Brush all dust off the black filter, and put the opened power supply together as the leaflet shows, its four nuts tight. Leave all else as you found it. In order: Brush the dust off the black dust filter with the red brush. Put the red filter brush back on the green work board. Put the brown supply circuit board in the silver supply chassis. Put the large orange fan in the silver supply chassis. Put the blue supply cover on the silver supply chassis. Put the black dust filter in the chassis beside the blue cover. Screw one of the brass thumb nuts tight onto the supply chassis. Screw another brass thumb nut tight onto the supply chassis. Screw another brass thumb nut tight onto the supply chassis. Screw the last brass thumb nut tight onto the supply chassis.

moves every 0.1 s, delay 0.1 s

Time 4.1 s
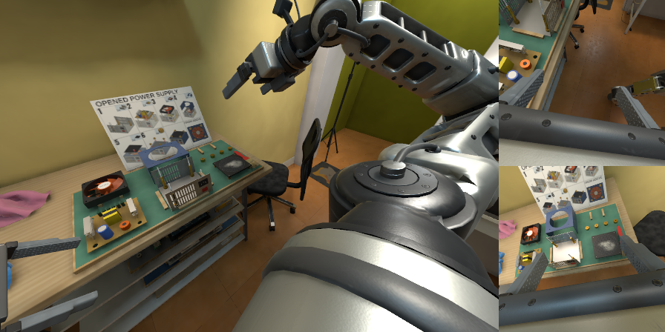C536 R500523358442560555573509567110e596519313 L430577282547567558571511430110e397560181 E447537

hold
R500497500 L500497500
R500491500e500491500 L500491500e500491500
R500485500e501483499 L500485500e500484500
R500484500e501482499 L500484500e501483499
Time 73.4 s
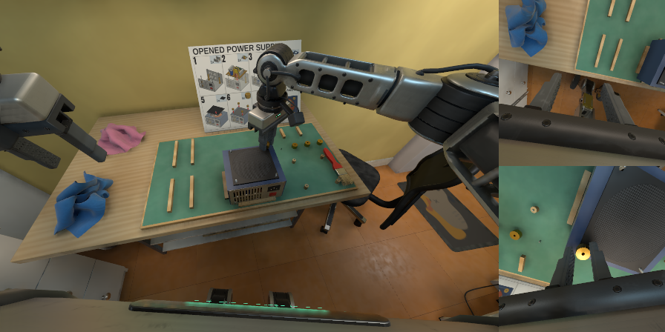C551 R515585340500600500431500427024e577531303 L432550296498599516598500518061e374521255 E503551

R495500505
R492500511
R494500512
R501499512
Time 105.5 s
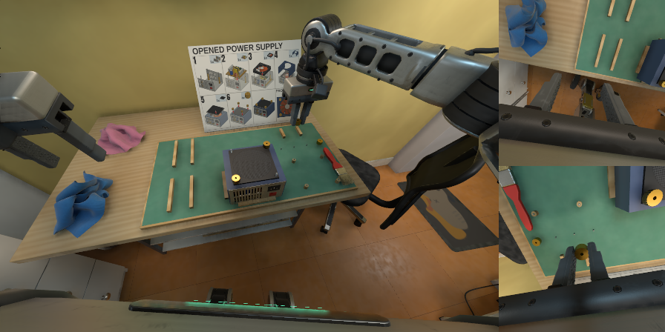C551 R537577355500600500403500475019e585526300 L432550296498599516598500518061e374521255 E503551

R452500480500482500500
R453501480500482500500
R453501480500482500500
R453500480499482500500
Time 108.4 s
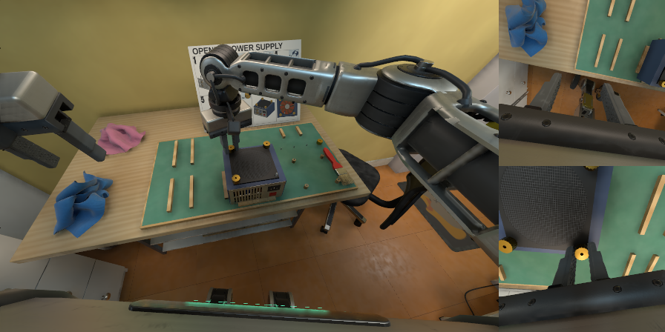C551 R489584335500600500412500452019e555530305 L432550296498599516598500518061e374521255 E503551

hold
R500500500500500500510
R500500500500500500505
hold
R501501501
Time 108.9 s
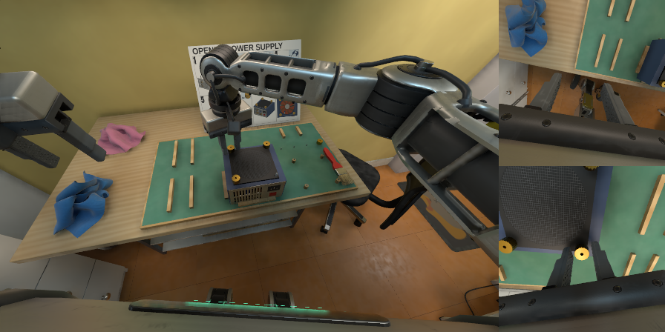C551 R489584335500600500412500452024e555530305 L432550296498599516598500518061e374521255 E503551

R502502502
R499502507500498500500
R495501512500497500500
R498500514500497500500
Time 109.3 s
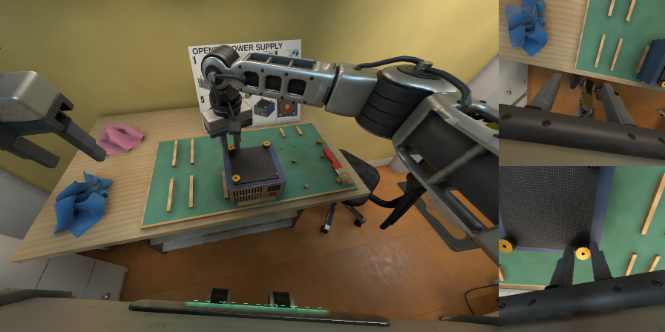C551 R489585336500600500413500451025e555530306 L432550296498599516598500518061e374521255 E503551

R503500512500496500500
R511500511500496500500
R518500509500497499500
R518499500500497499500
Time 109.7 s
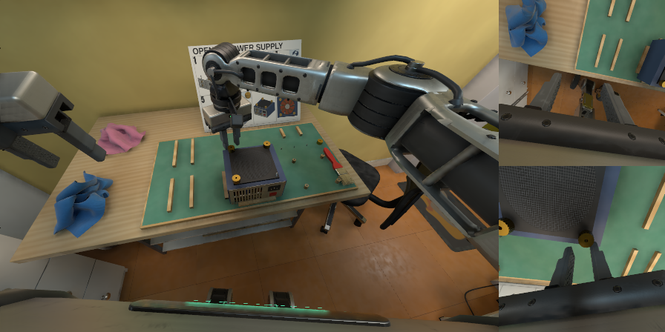C551 R490585341500600500415499447025e553530305 L432550296498599516598499518061e374521255 E503551

R514499489500496500500
R511499483500495500500
R509499483500496500500
R503500486499496500500
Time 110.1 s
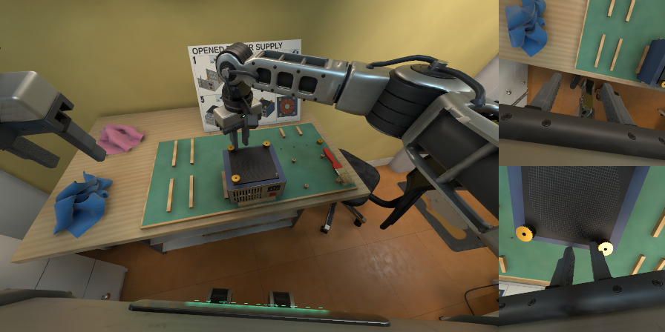C551 R496585339500600500418500443024e560530305 L432550296498599516598499518061e374521255 E503551

R497500489499496500500
R489500490500496500500
R483500490500496500500
R482500498500496500500
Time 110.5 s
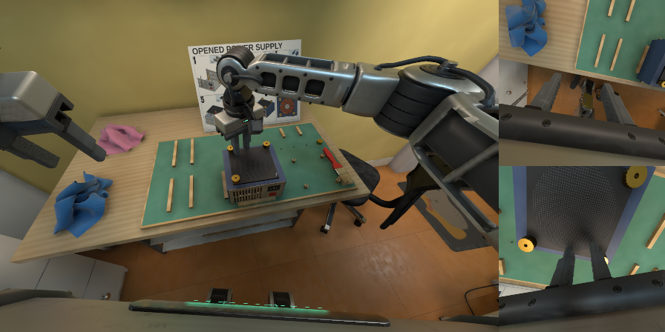C551 R496585334500600500421500438024e562530305 L432549296497599516598500518061e374521255 E503551

R482500510500496501500
R485500516500497501500
R489500516500497500500
R495500513501497500500
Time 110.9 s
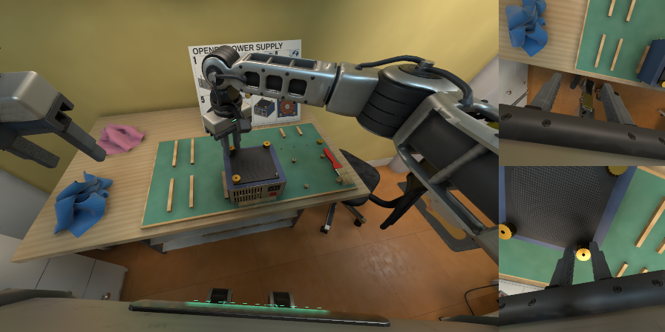C551 R489585336500600499425500434025e555530305 L432550296498599516598500518061e374521255 E503551

R501500512501496500500
R509500513501496500500
R515500513500497500500
R518500504500497500500
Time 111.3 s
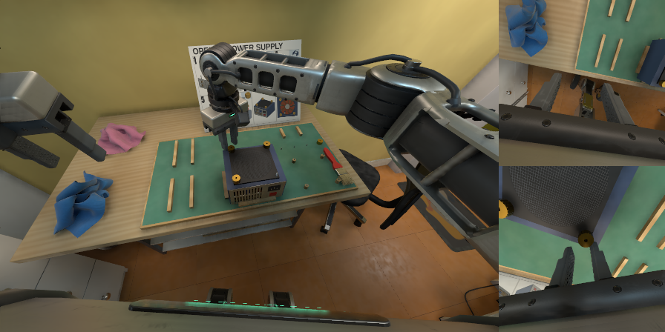C551 R488585341500600500429500430025e552529305 L432550296498599516598499518061e374521255 E503551

R517500493500496499500
R516500486500496499500
R513500485500496500500
R506500487499496500500
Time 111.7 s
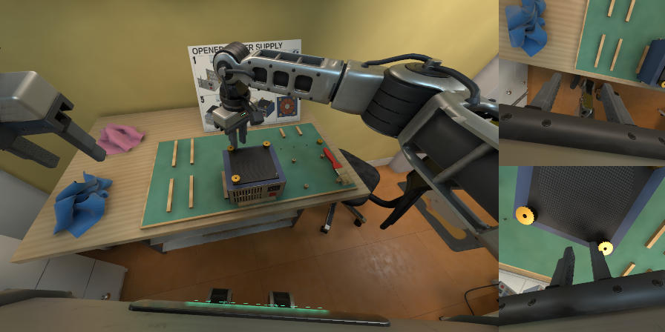C551 R495585340500600501432501427024e559529305 L432550296498599516598500518061e374521255 E503551

R499500488499496500500
R492500488499496500500
R486500487500496500500
R482500495500496500500
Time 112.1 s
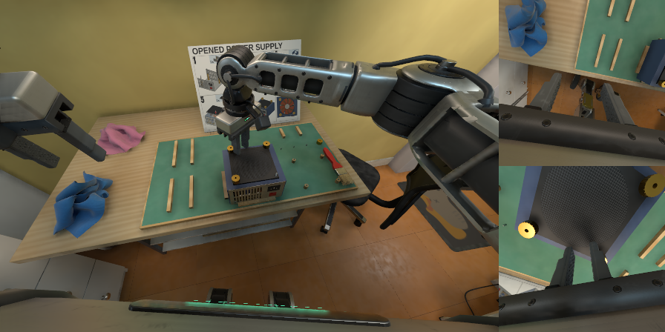C551 R496585336500600500436500423024e561530305 L432550296498599516598500518061e374521255 E503551

R481500504500496500500
R487499508
hold
hold
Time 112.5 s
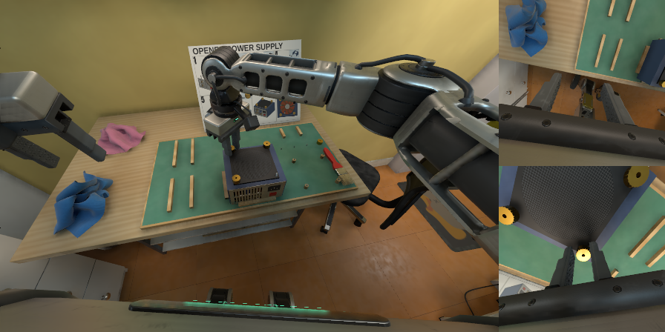C551 R490585335501600500440500420024e555529306 L432550296498599516598499518061e374521255 E503551

hold
R495500505
R491500510
R493500512
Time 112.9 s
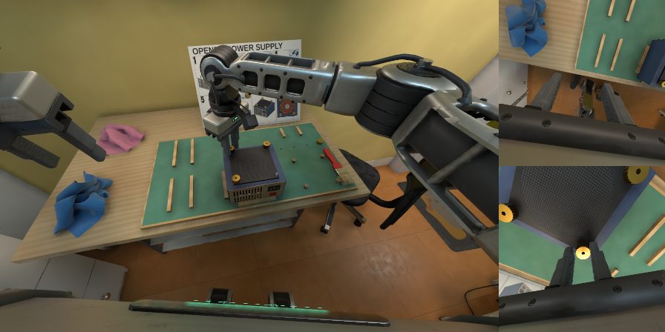C551 R489585336500600500440500420025e554529305 L432549296498599516598500518061e374521255 E503551

R500500513
R508500515
R514500515
R518500506
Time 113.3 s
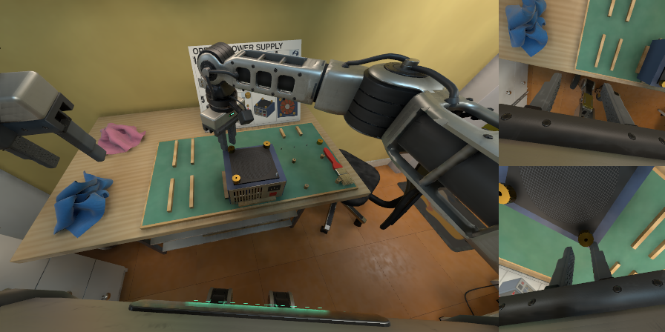C551 R488585340500600500440500420025e551529305 L432550296498599516598499518061e374521255 E503551

R519500495500500500500
R520500488
R517500487
R510500487
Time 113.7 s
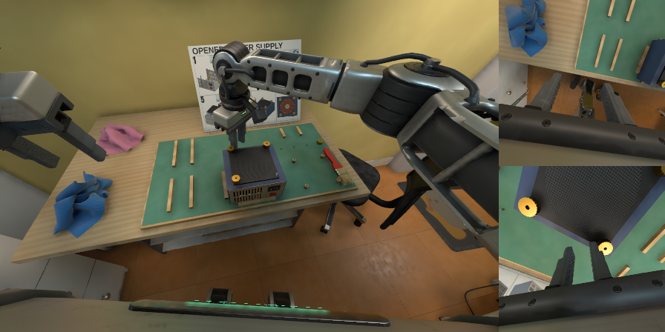C551 R494585341500600500440500420024e558529305 L432550296498599516598499518061e374521255 E503551

R502500486
R492500484
R485500485
R481500494
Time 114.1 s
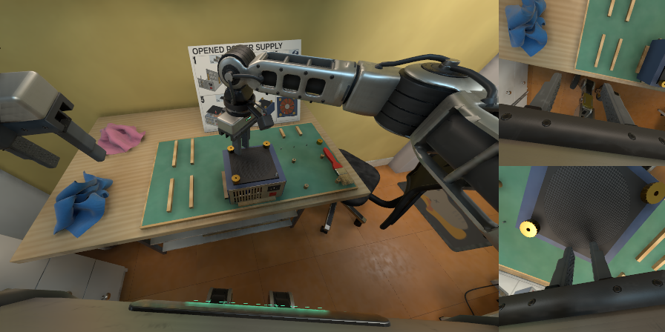C551 R496584335500600500440500420024e562529305 L432550296498599516598500518061e374521255 E503551

R482500505
R489500507
R496500504
hold
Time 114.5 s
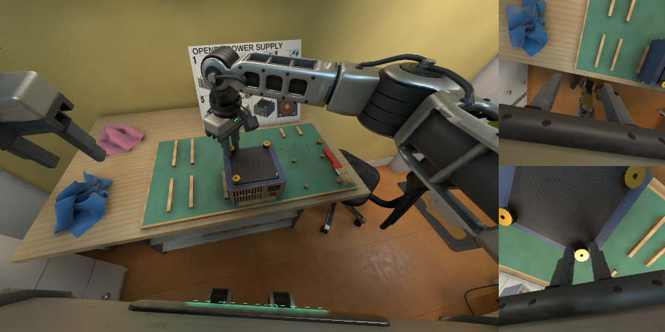C551 R489585334500600500440500420024e556529305 L432550296498599516598500518061e374521255 E503551

hold
R500500500500500500476
hold
hold
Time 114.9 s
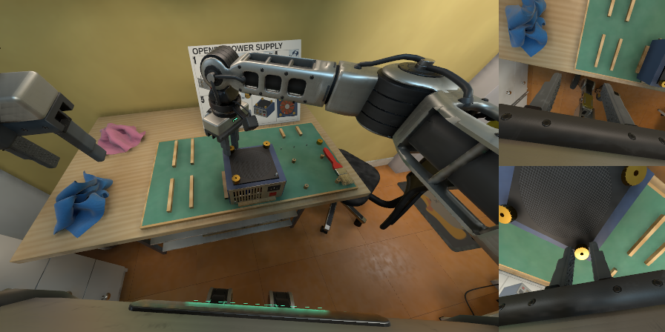C551 R489585335500600500440500420019e555529305 L432550296498599516598500518061e374521255 E503551

hold
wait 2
R500500500500522500500
R500500500500544500500
R500500500500553500500
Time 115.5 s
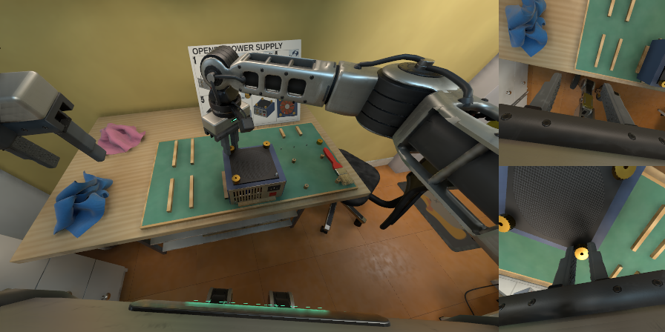C551 R489585335500600500425500434019e555529305 L432550296498599516598500518061e374521255 E503551

R500500500500554500500
R500500500500554500500
R500500500500554500500
R500500500500554500500
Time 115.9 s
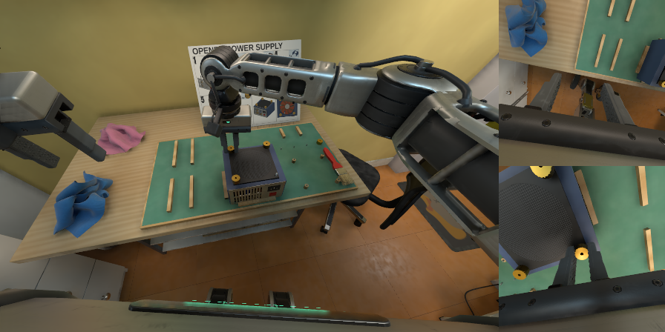C551 R489585335500600500400500497019e555530305 L432550296498599516598500518061e374521255 E503551

R500500500500555500500
R500500500500555500500
R500500500500554500500e498506500
R500500500500554500500
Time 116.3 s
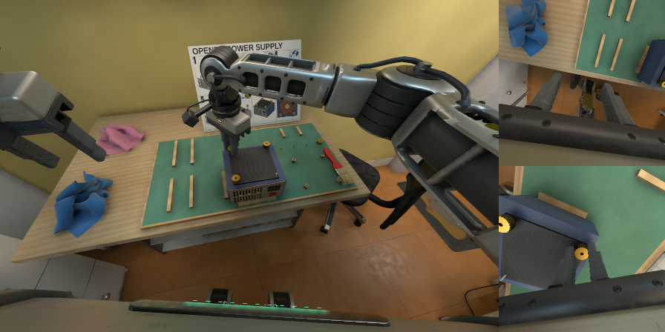C551 R489585335500600500435500576019e555530305 L432550296498599516598500518061e374521255 E503551

R500500500500554500500
R500500500500554500500
R500500500500555500500
R500500500500555500500
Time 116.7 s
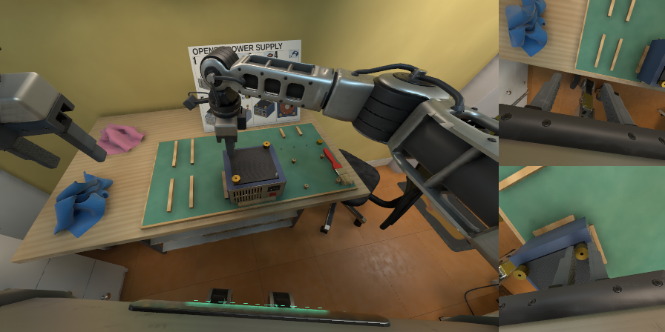C551 R489585335500600500498500600019e555532305 L432550296498599516598500518061e374521255 E503551

R500500500500555500500
R500500500500555500500
R500500500500552500500
R500500500500534500500
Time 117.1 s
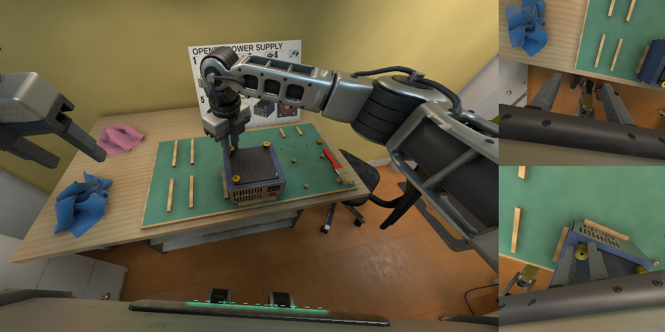C551 R489585335500600500576500566020e555533305 L432550296498599516598500518061e374521255 E503551

hold
hold
hold
R500500500500518500500
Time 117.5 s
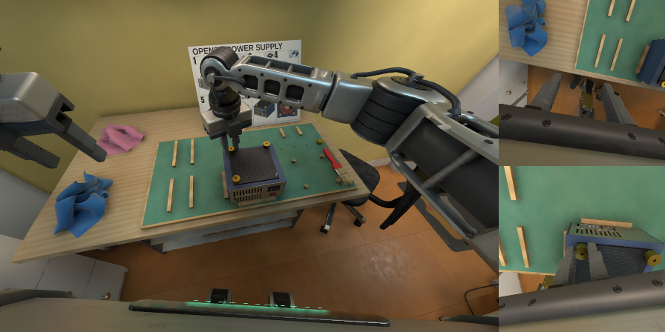C551 R489585335500600500587500549019e555533305 L432550296498599516598500518061e374521255 E503551

R500500500500535500500
R500500500500543500500
R500500500500541500513
R500500500500527500500
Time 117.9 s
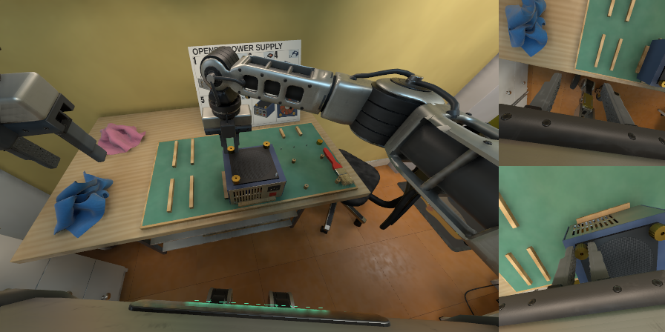C551 R489585335500600500600500504020e555534305 L432550296498599516598500518061e374521255 E503551

hold
hold
R500500500500497500500
R500500500500478500500
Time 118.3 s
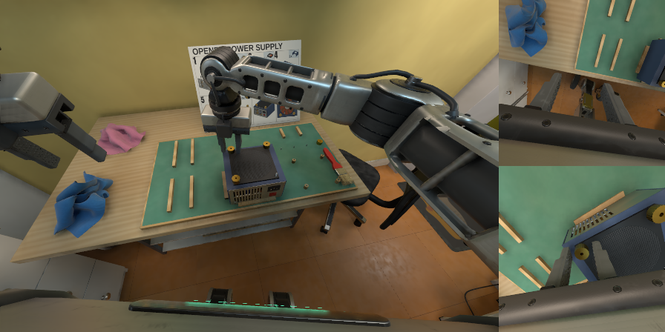C551 R489585335500600500599500489032e555534305 L432550296498599516598500518061e374521255 E503551

R500500500500456500500
R500500500500445500500
R500500500500444500500
R500500500500444500500
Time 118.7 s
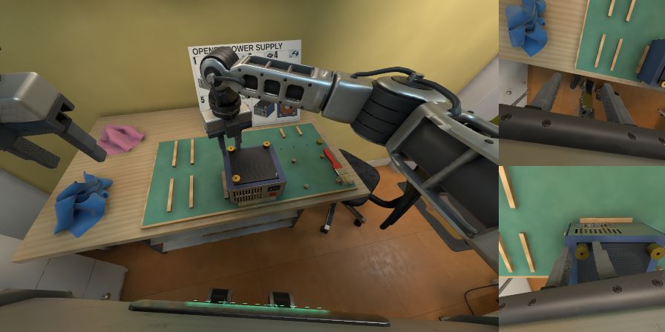C551 R489585335500600500587500549032e555533305 L432550296498599516598500518061e374521255 E503551

R500499500500447500500
R500496500500464500500
R501493500500482500500
R503488501500488500500
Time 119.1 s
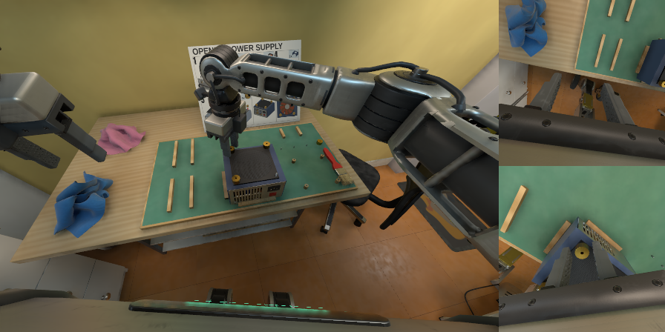C551 R489584335500600500542500591032e555532305 L432550296498599516598500518061e374521255 E503551

R507484503500487500500
R517486507500484500500
R526492510500482500500
R534497514499481500500
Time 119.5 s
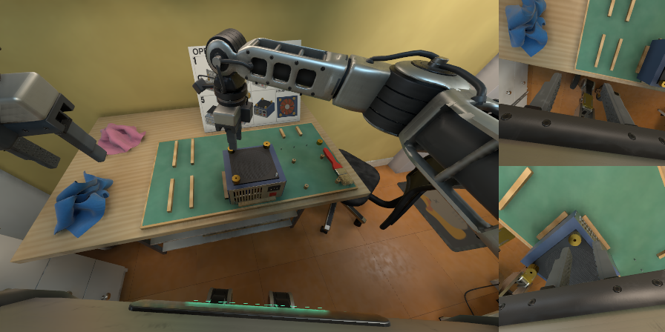C551 R494578337500600500522500597032e558529306 L432550296498599516598499518061e374521255 E503551

R538500516499481500500
R541501516500481500500
R541501516500481500500
R541502516500481500500
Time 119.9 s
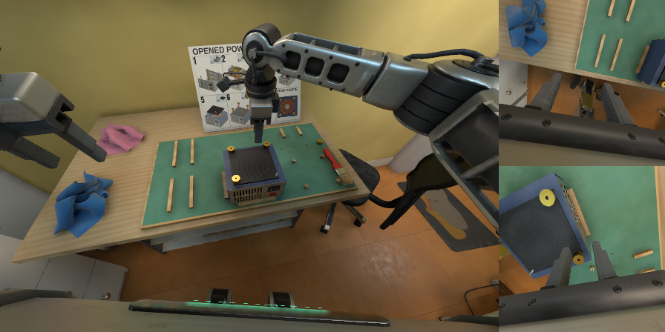C551 R511578343500600500494500600032e570528304 L432550296498599516598499518061e374521255 E503551

R541502517500481500500
R541502516500481500500
R540501516500480500500
R540502516500480500500
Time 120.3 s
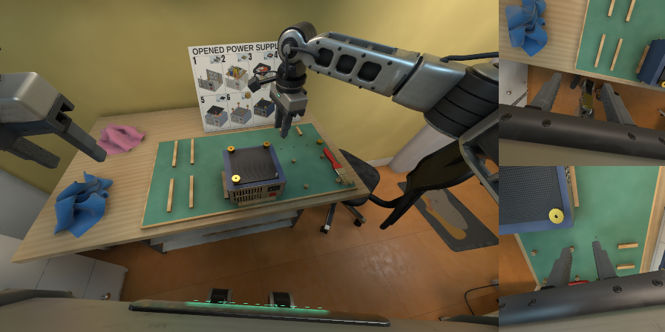C551 R528579350500600500467500594032e580528302 L432550296498599516598499518061e374521255 E503551

R540503517500481499500
R539508516500481499500
R536513514501481500500
R534520513500481500500
